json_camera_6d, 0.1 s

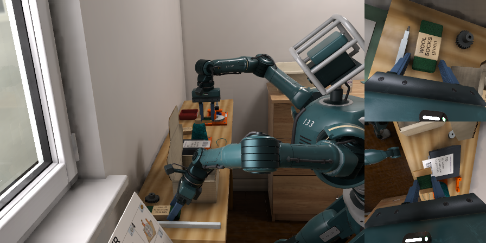R 103 -15 1566, 7 95 31, -99 2 15, 31. L -31 287 1238, -48 82 33, 9 -32 94, 73. Base. Camera 1484, -7 -95 -32
{"right": {"position": [0.103, -0.015, 1.566], "rotation": [-0.136, 0.318, -0.938, -0.988, 0.023, 0.151], "gripper": 0.031}, "left": {"position": [-0.031, 0.287, 1.238], "rotation": [-0.874, -0.478, -0.082, 0.089, -0.325, 0.942], "gripper": 0.073}, "base": [0.000, 0.000, 0.000]}

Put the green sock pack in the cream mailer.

{"right": {"position": [0.103, -0.015, 1.566], "rotation": [-0.136, 0.318, -0.938, -0.988, 0.023, 0.151], "gripper": 0.022}, "left": {"position": [-0.031, 0.289, 1.239], "rotation": [-0.874, -0.479, -0.085, 0.087, -0.325, 0.942], "gripper": 0.046}, "base": [0.000, 0.000, 0.000]}
